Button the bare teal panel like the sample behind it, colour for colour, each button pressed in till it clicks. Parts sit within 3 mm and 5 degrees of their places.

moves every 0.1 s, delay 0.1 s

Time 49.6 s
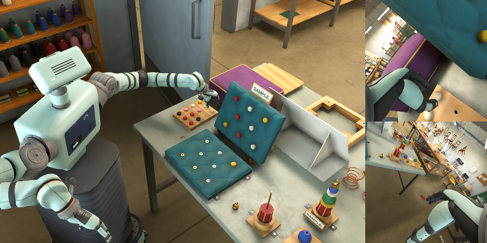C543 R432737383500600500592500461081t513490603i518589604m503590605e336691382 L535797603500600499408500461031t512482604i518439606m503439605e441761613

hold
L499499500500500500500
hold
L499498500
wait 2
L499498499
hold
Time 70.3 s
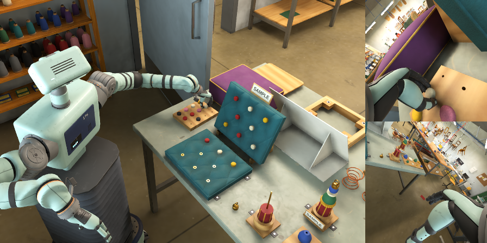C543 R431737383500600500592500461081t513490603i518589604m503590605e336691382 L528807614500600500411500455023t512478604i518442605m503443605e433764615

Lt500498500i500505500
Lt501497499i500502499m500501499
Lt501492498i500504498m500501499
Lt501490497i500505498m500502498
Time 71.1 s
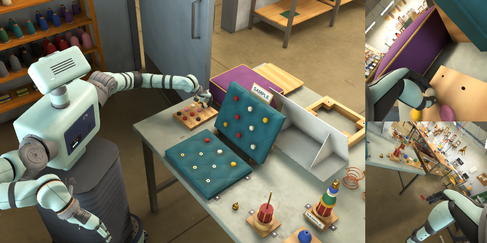C543 R431737383500600500592500461081t513490603i518589604m503590605e336691382 L528807613500600500411500455018t513476604i518445605m503445605e433763615

L498481499
L496475494500501500500
L494471486500503500500
L489476473500506500500
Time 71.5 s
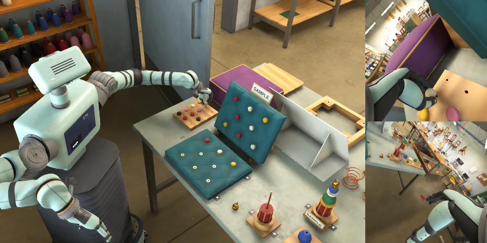C543 R431737383500600500592500461081t513490603i518589604m503590605e336690382 L527798613500600500410500456019t513476604i518445605m504446605e433760617

L484483461500508500500t500492498
L480491453500508500500i500505498
L479497449499509500500t501491498
L482499447499510500500m500503499
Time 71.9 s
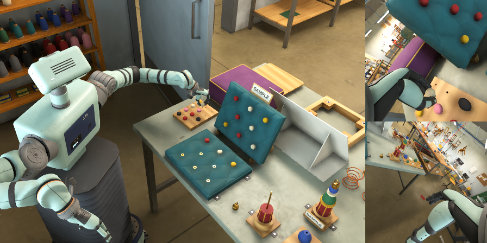C543 R431737383500600500592500461081t513490603i518589604m503590605e336691382 L521791597500600501406501465018t512476604i518445605m504446605e431758619

L486499446499509501500
L493499445499509501500
L499499444500510500500e527511482
L506499444500510500500e531513476
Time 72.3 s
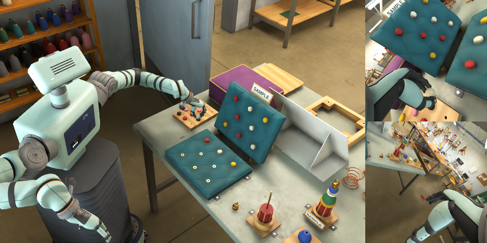C543 R431737383500600500592500461081t513490603i518589604m503590605e336691382 L516791573500600500402500479018t513476604i518445605m504446605e436760616

L511498445499509500500e534512471
L513498446499509500500
L513499446499510500500
L514498446499510500500
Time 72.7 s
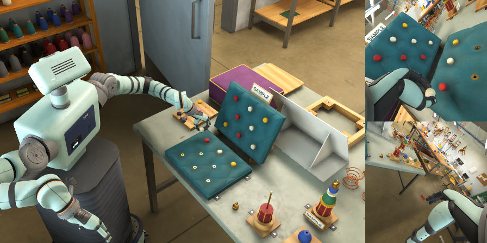C543 R432737383500600500592500461081t513490603i518589604m503590605e336691382 L520791549500600501400500492018t513476604i518445605m504446605e451765604

L515498446499510500500
L515499446499509500500
L514501447499508500500
L512504453499505499500
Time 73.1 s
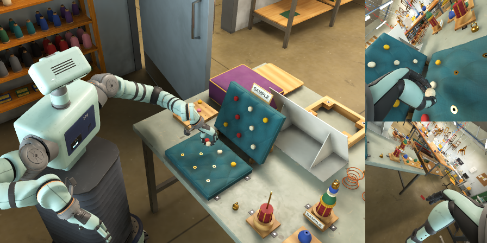C543 R431737383500600500592500461081t513490603i518589604m503590605e336691382 L526791528500600501400500505018t513476604i518445605m504446605e464768586

L510508462
L506511476
L502512489
L501508496t500493498i499504499
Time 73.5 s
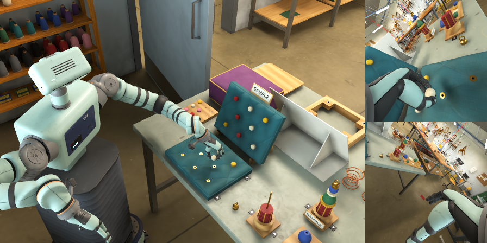C543 R431737383500600500592500461081t513490603i518589604m503590605e336690382 L531794509500600500401500511018t513476604i518445605m504446605e469770572

L500502500t500494498
hold
Li500503499m500502499
hold
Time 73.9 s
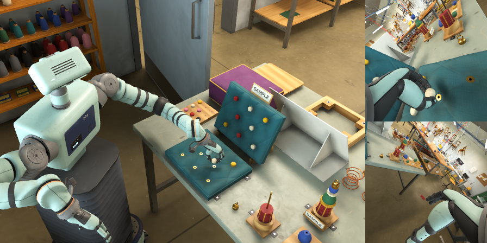C543 R431737383500600500592500461081t513490603i518589604m503590605e336690382 L532798507500600500401500511018t513476604i518445605m504446605e469771571

hold
hold
L500498502
hold
L499499501
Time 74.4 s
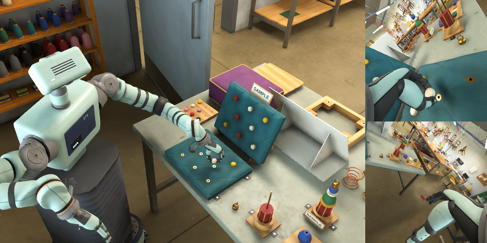C543 R431737383500600500592500461081t513490603i518589604m503590605e336690382 L532797507500600500401500511019t513476604i518445605m504445605e469771571

hold
hold
L499503501
L499507501
L500509501
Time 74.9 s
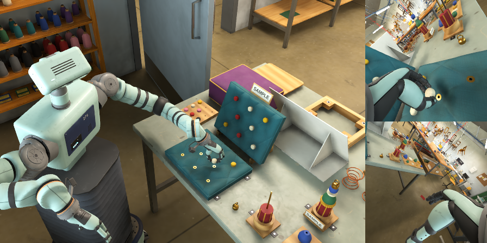C543 R431737383500600500592500461081t513490603i518589604m503590605e336690382 L532798507500600500401500511019t513476604i518445605m504445605e469771572

L500510500
L499509500
L499507501t500496500i500503500
Lt500499500i500501500m500501500
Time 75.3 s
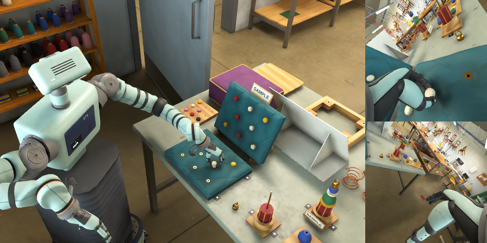C543 R431737383500600500592500461081t513490603i518589604m503590605e336690382 L532803507500600500401500511019t513476604i518445605m504445605e467773571

Lt500501500i500499500m500499500
L499497501
L499496501t500502500i500498500m500498500
L500494501
